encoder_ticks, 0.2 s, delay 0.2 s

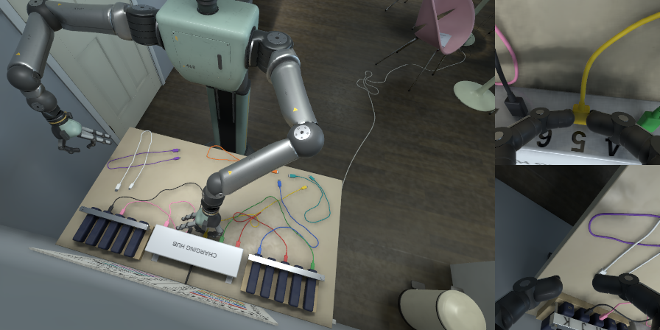R joints 104 83 -110 110 -70 3 -14, 465 -435 139, 19 16 -97, -65 76 0, 26, tips 0 -23 129, 23 101 130, 0 21 130, -23 103 129. L joints 91 31 -117 93 -47 -19 58, 634 140 44, 41 -9 -91, 4 100 -8, 10, tips 0 17 129, 23 -103 129, 0 -10 131, -23 -104 128. Torso joints 770. Base. Camera 768 305 966, -46 -8 -89, -26 96 5
3234,2998,796,3303,1252,2080,1891,26,0,-23,129,23,101,130,0,21,130,-23,103,129,3083,2399,718,3110,1515,1826,2707,10,0,17,129,23,-103,129,0,-10,131,-23,-104,128,770,0,0,2048

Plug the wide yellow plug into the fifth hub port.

3234,3000,796,3305,1252,2079,1891,25,0,-23,129,23,103,130,0,21,131,-23,103,129,3092,2405,724,3121,1506,1826,2710,12,0,19,129,23,-103,128,0,-11,131,-23,-104,128,770,0,0,2048
